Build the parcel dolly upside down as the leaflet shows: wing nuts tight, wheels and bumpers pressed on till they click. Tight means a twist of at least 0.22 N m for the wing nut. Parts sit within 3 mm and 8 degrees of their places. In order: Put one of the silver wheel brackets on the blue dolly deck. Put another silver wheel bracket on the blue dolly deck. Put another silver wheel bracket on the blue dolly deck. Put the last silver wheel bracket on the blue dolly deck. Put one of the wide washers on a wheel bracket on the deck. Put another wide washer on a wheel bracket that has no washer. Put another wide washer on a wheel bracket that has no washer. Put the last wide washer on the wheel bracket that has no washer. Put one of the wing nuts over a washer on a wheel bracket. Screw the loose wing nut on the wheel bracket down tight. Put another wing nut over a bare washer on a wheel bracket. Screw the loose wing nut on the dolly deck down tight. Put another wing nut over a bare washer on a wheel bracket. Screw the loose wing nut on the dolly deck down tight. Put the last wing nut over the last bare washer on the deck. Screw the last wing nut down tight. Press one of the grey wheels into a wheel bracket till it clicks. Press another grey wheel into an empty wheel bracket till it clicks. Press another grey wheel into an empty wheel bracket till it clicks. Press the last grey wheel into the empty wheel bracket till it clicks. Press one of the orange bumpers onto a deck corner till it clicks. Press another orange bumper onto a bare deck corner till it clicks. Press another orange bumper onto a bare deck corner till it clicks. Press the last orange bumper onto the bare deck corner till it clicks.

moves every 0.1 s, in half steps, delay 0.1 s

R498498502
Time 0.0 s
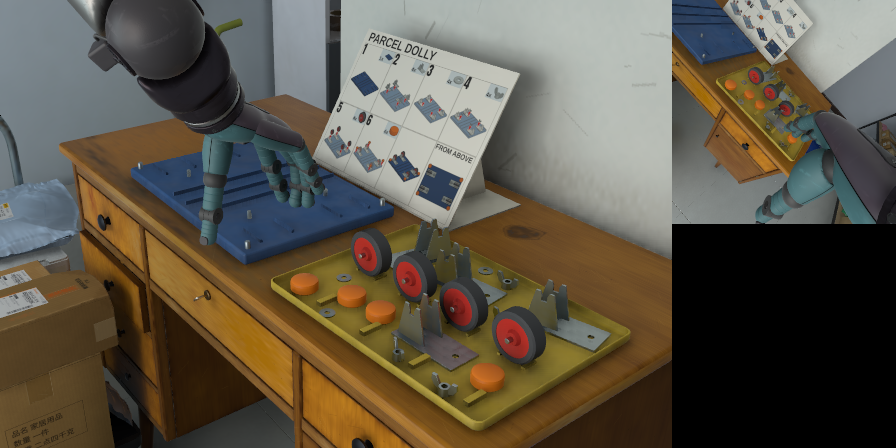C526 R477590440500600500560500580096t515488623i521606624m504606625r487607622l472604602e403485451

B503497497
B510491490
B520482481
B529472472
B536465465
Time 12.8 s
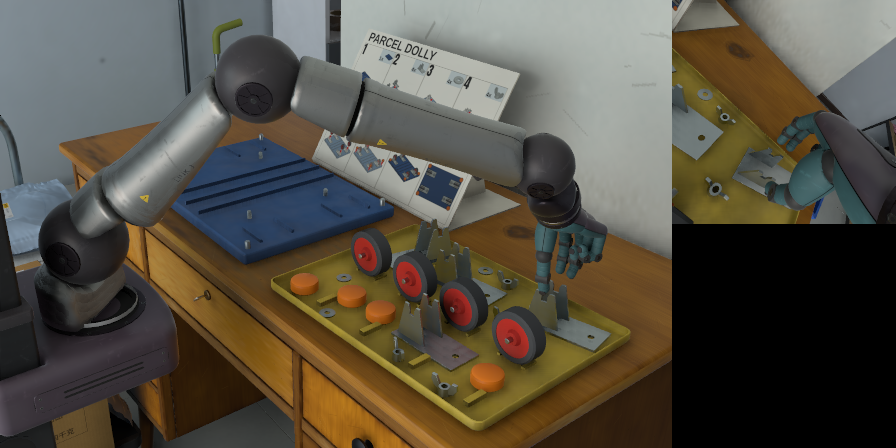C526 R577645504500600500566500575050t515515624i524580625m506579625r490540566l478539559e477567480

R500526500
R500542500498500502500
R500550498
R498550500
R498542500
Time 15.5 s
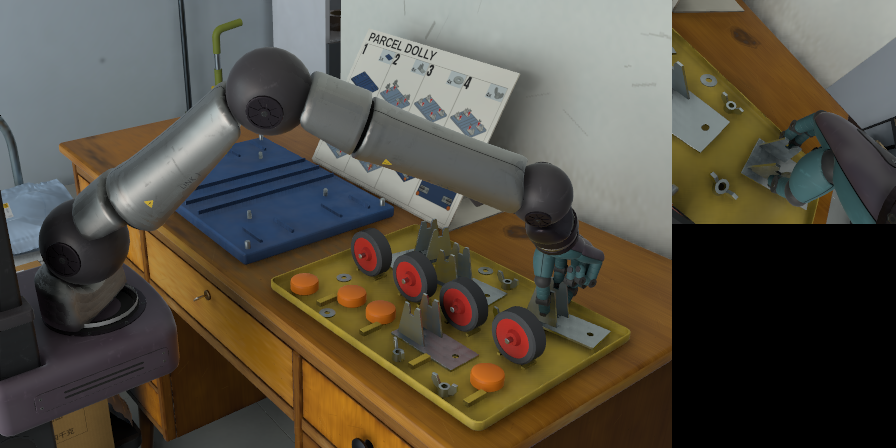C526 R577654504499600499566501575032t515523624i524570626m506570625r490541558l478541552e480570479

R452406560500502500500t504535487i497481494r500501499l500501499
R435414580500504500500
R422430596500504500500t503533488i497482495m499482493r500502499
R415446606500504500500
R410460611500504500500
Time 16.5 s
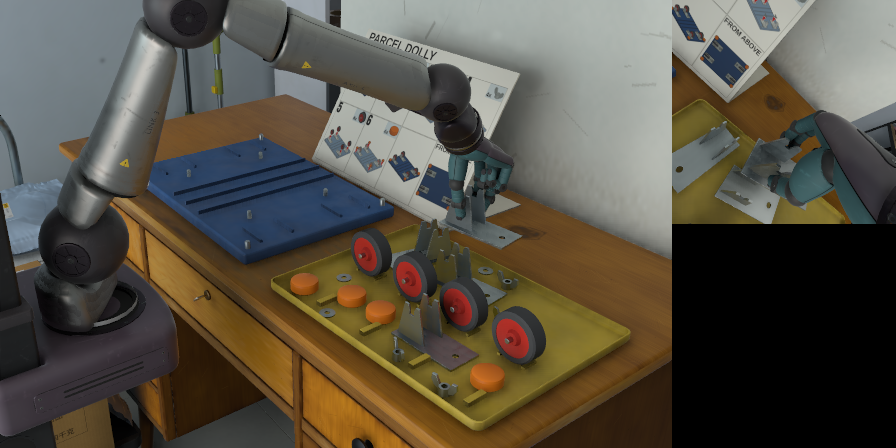C526 R549633540499600499569501572032t515523624i523570626m506570626r490543555l478542551e455549494

R406494614500504500500
R408496615500504500500
R408496615500504500500
R410496613500504500500
R408496615500504500500
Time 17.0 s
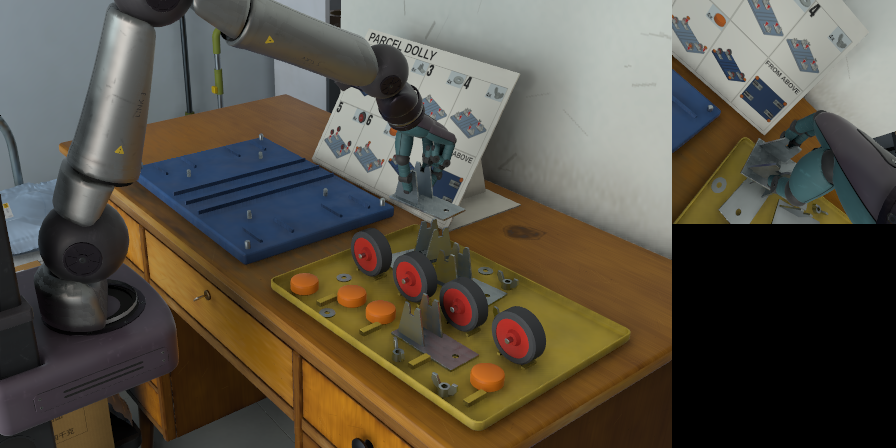C526 R531633563499600499572501570032t515523624i523570626m506570626r490543555l478542551e444545502

R408496613500506498500
R408496615
R408496615502504498500
R408496615502504500500
R408496615502506500500
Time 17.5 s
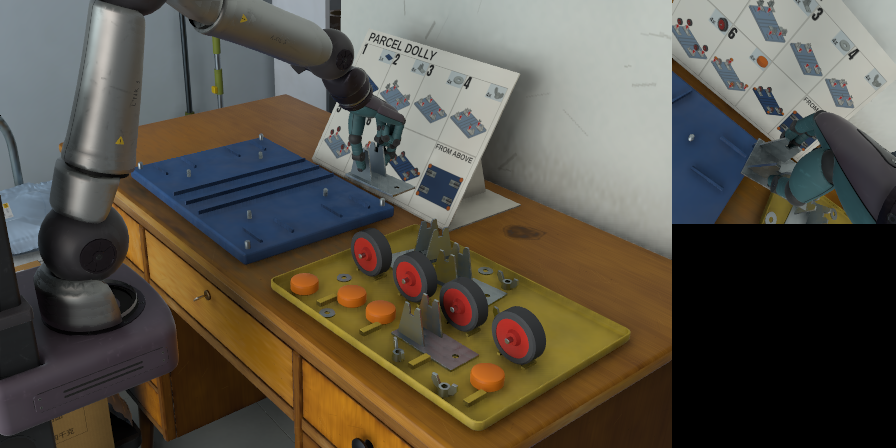C526 R513633587500600499574501568032t515523624i523570626m506570626r490543555l478542551e437543511

R410496613
R408496613500506500500
R410496613
R408498615500504500500
R408498615500504500500
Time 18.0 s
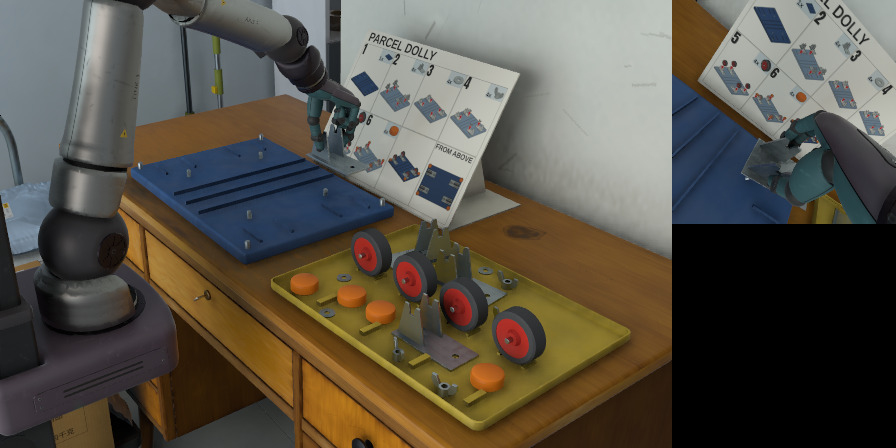C526 R495633610499600500576501565032t515523624i523570626m506570626r490543555l478542551e432545521

R408498613500504498500
R410498613500506498500
R410498613
R410500613502504500500
R408504613502504500500
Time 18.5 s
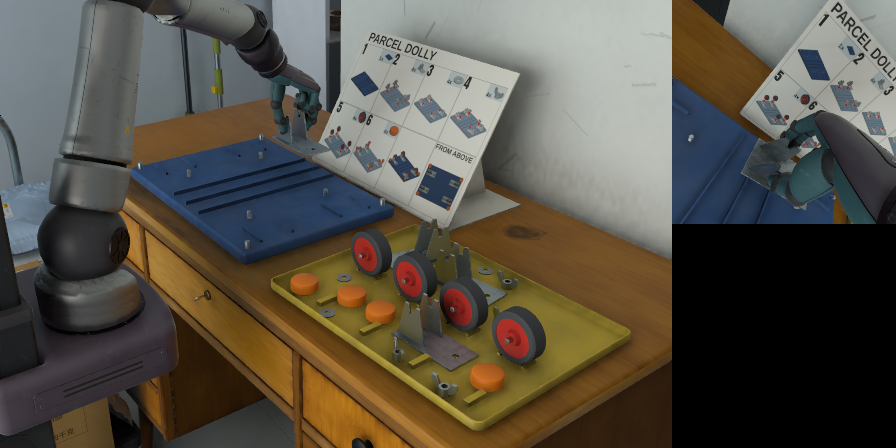C526 R477633633500600499578501563032t515523624i523570626m506570626r490543555l478542551e427549535

R408508613502504500500
R408514613500504500500
R411524609500504500500
R415534604500504500500
R428544587
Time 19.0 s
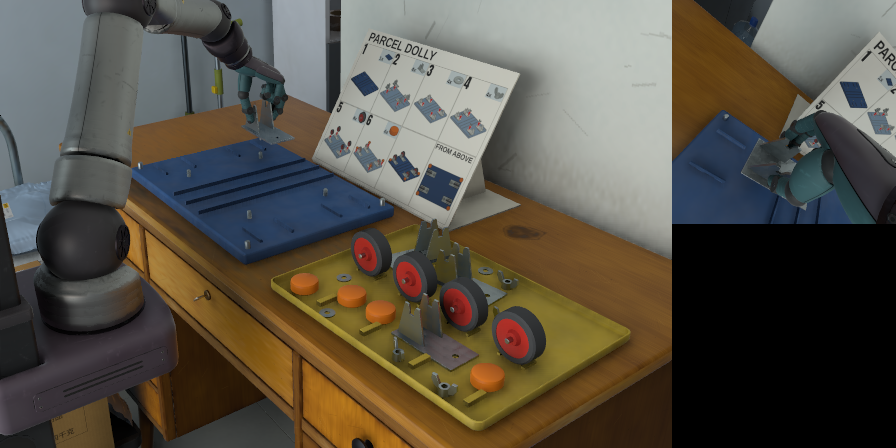C526 R460637656499600499580501560032t515523624i523570626m506570626r490543555l478542551e422559551

R447550563
R469544538502502500500t502533488i499482495
R484528516
R493512505
hold
